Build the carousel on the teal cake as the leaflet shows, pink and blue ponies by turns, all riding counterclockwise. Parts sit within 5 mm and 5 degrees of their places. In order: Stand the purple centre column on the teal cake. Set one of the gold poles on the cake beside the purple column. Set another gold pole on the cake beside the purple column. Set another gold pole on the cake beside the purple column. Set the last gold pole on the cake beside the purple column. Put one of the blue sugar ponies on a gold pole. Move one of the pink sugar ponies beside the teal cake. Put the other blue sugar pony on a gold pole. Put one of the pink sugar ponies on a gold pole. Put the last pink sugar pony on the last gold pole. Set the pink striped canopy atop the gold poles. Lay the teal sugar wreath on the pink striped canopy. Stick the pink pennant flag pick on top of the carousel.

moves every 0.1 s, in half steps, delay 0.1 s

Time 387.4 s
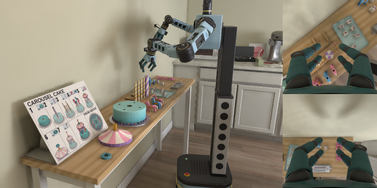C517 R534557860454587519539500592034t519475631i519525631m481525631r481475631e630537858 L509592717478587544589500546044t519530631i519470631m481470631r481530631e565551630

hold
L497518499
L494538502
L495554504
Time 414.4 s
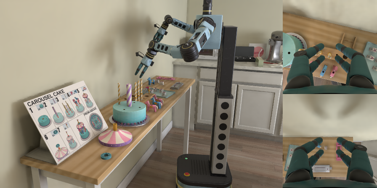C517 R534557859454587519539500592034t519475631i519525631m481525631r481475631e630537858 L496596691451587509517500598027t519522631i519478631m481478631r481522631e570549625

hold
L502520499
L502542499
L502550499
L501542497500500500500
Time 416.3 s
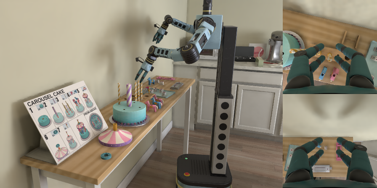C517 R533557859454587519539500592034t519475631i519525631m481525631r481475631e630537858 L496605691452587509517500598027t519522631i519478631m481486630r481515631e571552626

Lm500514495r500485495
Lm500515494r500485494
Lm500515493r500484493
hold
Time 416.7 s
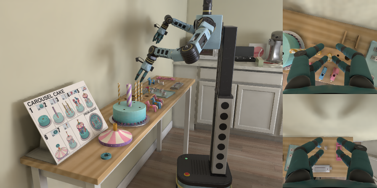C517 R533557859454587519539500592034t519475631i519525631m481525631r481475631e630537858 L496605691452587509517500598027t519522631i519478631m481489630r481512630e571552626

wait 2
L502468499
L503436497
L513410489500496500500
L526408472500490500500
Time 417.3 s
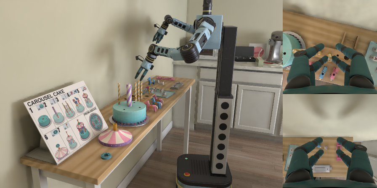C517 R533557859454587519539500592034t519475631i519525631m481525631r481475631e630537858 L496599691452587509517500598027t519522631i519478631m481489630r481512630e570549625

L537416441500486500500
L543430409499482498500
L539446385499482498500
L528456372499482498500
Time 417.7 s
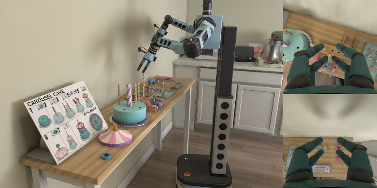C517 R534557859454587519539500592034t519475631i519525631m481525631r481475631e630537858 L503584678451587504508500600027t519522631i519478631m481489630r481512630e577536615

L515466364499482498500
L504470363499480498500
L493474363498480501500
L485476364498480501500
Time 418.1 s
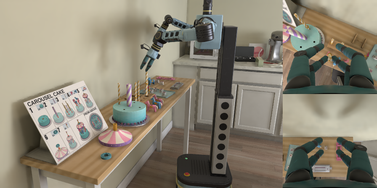C517 R534557859454587519539500592034t519475631i519525631m481525631r481475631e630537858 L504578655451587499497500600028t519522631i519478631m481489630r481512630e589513608

L477480364498480501500
L469484365500480500500
L459488368500480500500
L448492372500482500500
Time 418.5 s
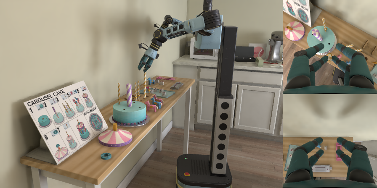C517 R534557859454587519539500592034t519475631i519525631m481525631r481475631e630537858 L499576631452587493485500599028t519522631i519478631m481489629r481512630e594504609

L434498381498482501500
L422506389498482501500
L409518406498480501500
L403526426498480501500
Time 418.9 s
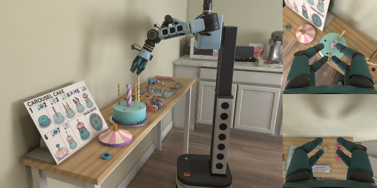C517 R534557859454587519539500592034t519475631i519525631m481525631r481475631e630537858 L486576611453587488475499597028t519522631i519478631m481489629r481512630e588516609

L411532456498482501500
L428528480498486501500
L457518498496492501500
hold
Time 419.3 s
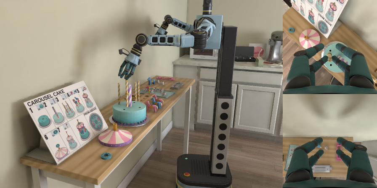C517 R533557859454587520539500592034t519475631i519525631m481525631r481475631e630537858 L473581604455588485466499594028t519522631i519478631m481489629r481512630e575533615

L498500505
hold
hold
hold
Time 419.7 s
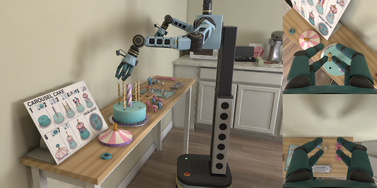C517 R534557859454587519539500592034t519475631i519525631m481525631r481475631e630537858 L472581605454587483466500594028t519522631i519478631m481489629r481512630e574534616

hold
hold
L503498503
hold
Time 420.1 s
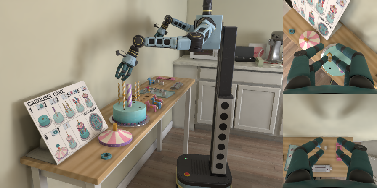C517 R533557859454587520539500592034t519475631i519525631m481525631r481475631e630537858 L472581605454587483466500594028t519522631i519478631m481489629r481512630e574534616

hold
hold
hold
L502502499
L503506501
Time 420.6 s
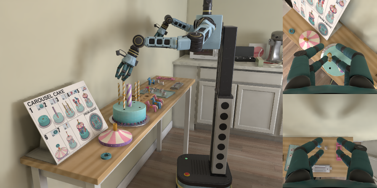C517 R533557859454587519539500592034t519475631i519525631m481525631r481475631e630537858 L472581605454587483466500594028t519522631i519478631m481489629r481512630e574534616

L503510501502500499500
L503512501
L502512499
L502512499
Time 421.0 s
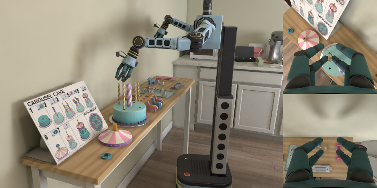C517 R533557859454587519539500592034t519475631i519525631m481525631r481475631e630537858 L472583605454587484466500594028t519522631i519478631m481489629r481512630e574535616

L503512501
L503512501
L504510501
L504510499
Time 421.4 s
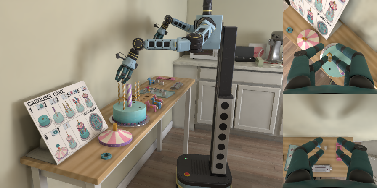C517 R533557859454587519539500592034t519475631i519525631m481525631r481475631e630537858 L472586605454587484466500594028t519522631i519478631m481489629r481512630e574536616

L502510499
L502512499
L503512501
L504512501
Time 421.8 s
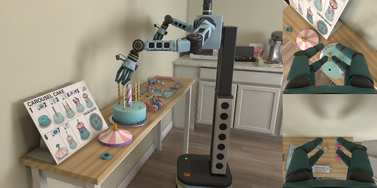C517 R533557859454587519539500592034t519475631i519525631m481525631r481475631e630537858 L472588605454587484466500594028t519522631i519478631m481489629r481512630e574536617

L504512501
L503512501
L503512501
L502512499
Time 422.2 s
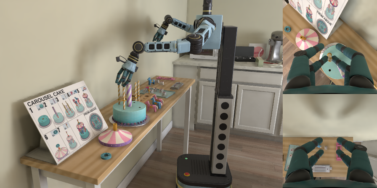C517 R533557859454587519539500592034t519475631i519525631m481525631r481475631e630537858 L472590605454587484466500594028t519522631i519478631m481489629r481512630e574537617

L502512499
L503512501
L503510501
L503510501
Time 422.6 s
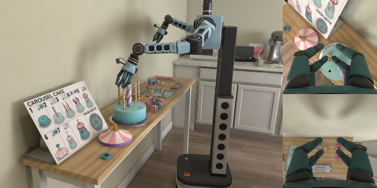C517 R533557859454587519539500592034t519475631i519525631m481525631r481475631e630537858 L472593605454587484466500594028t519522631i519478631m481489629r481512630e574538617

L502510499
L502512499
L504512499
L504512501
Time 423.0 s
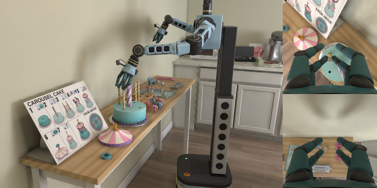C517 R533557859454587519539500592034t519475631i519525631m481525631r481475631e630537858 L472595605454587484466500594028t519522631i519478631m481489629r481512630e573539618

L504508501
L503504501
hold
hold
hold
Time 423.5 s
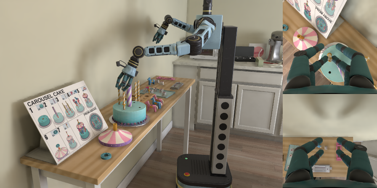C517 R533557859454587519539500592034t519475631i519525631m481525631r481475631e630537858 L472596605454587484466500594028t519522631i519478631m481489629r481512630e573539618

L502500499m500507497r500492497
Lm500501500r500499500
Lt500502500i500498500m500498500r500502500
Lt500505500i500495500m500496500r500504500
Lt500503500i500498500r500504500
Lt500501500
Lm500492501r500508500
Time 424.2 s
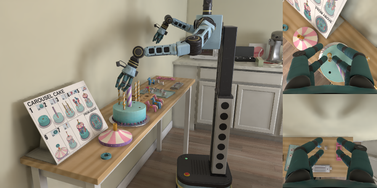C517 R533557859454587519539500592034t519475631i519525631m481525631r481475631e630537858 L472596605454587484466500594034t519525631i519475631m481485630r481516630e573539618

Lm500492501
Lm500493501r500507501
Lm500496501
hold
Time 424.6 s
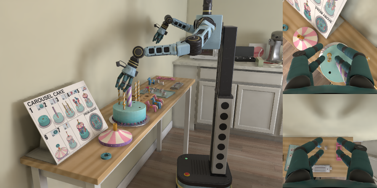C517 R533557859454587519539500592034t519475631i519525631m481525631r481475631e630537858 L472596605454587484466500594033t519525631i519475631m481477631r481523631e573539618

Lm500498500r500501500
hold
hold
hold
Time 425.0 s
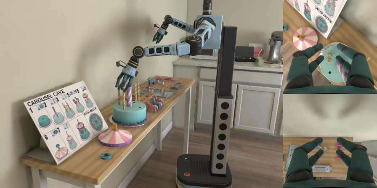C517 R533557859454587519539500592034t519475631i519525631m481525631r481475631e630537858 L472596605454587484466500594033t519525631i519476631m481475631r481524631e573539618

hold
L504498501
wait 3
L504470499t500497499i500504499m500504499r500496499
L503444503500502500500t500489496i500516495m500516495r500484495
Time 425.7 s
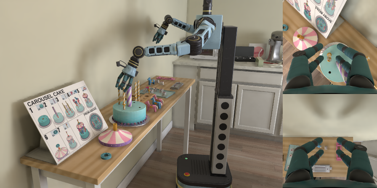C517 R533557859454587519539500592034t519475631i519525631m481525631r481475631e630537858 L472596605454587484466500594033t519525631i519476631m481475631r481524631e574539617

L509426520501508502500t500495499i500507499m500507499r500493499
L516432545501514502500t500488497i500517494m500517494r500482494
L525450578500518500500t500504502i500493502m500493502r500507502
L530472606500522500500i500492503m500492503
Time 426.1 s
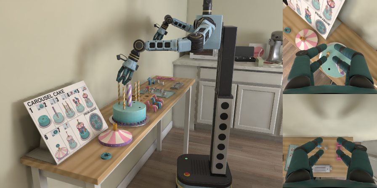C517 R533557859454587520539500592034t519475631i519525631m481525631r481475631e630537858 L473585610453587486471500596010t519515629i519489627m481489627r481510628e577534614

L533494622500524500500
L535510627500524500500i500494502r500506502
L537520627502526499500
L537526627502526499500
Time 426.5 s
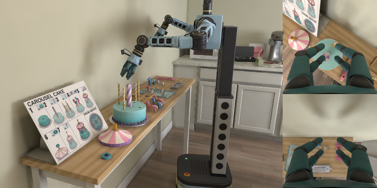C517 R533557859454587520539500592034t519475631i519525631m481525631r481475631e630537858 L479584633451587492486501599027t519521631i519479631m481479631r481521631e579532613

L539530626502526499500t500501500
L539532626502526499500
L538530624502526499500
L540530622500524500500
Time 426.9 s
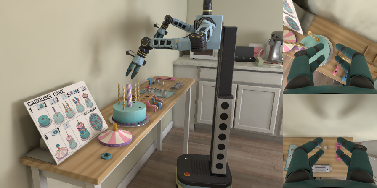C517 R534557859454587520539500592034t519475631i519525631m481525631r481475631e630537858 L485590655450587500501500600028t519522631i519478631m481479631r481522631e578537615

L539530620500524500500
L536530612500522500500
L529524591502518499500
L523518566502514499500
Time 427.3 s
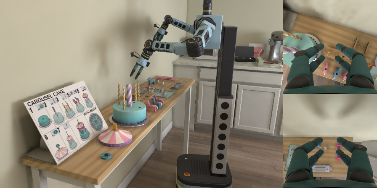C517 R533557859454587520539500592034t519475631i519525631m481525631r481475631e630537858 L490594673451587506513501599028t519522631i519478631m481479631r481522631e574544620

L514508535
hold
hold
hold
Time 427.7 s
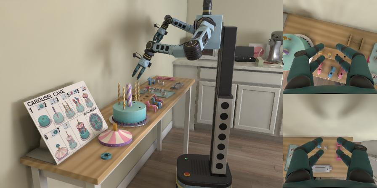C517 R534557859454587519539500592034t519475631i519525631m481525631r481475631e630537858 L492596680451587508517500598028t519522631i519478631m481479631r481522631e573546621

hold
L502500499
L502512499
L501532497
L501546497
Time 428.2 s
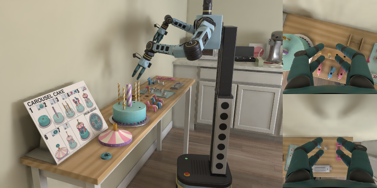C517 R534557859454587519539500592034t519475631i519525631m481525631r481475631e630537858 L492599679451587508517500598028t519522631i519478631m481479631r481522631e574547621

L501548497
L502536499
L502520499
hold
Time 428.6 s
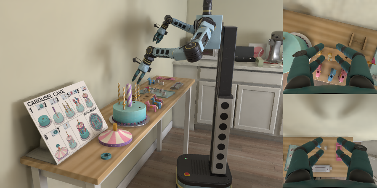C517 R533557859454587519539500592034t519475631i519525631m481525631r481475631e630537858 L492605679451587508517500598028t519522631i519478631m481479631r481522631e574549622

hold
hold
Lm500508500r500492500
Lm500515496r500485496
Lm500515496r500485496
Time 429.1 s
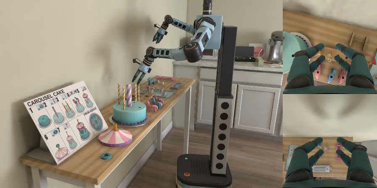C517 R533557859454587519539500592034t519475631i519525631m481525631r481475631e630537858 L492605679451587508517500598028t519522631i519478631m481487630r481513630e574549622

Lm500515495r500485495
Lm500515494r500486494
Lm500515493r500485493
hold
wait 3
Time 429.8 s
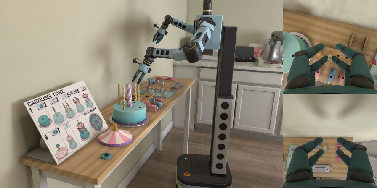C517 R533557859454587519539500592034t519475631i519525631m481525631r481475631e630537858 L492605679451587508517500598028t519522631i519478631m481489630r481512630e574549622

hold
L501498497
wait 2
L501468497
L503436497
L514410485501492502500
L527404468500482500500
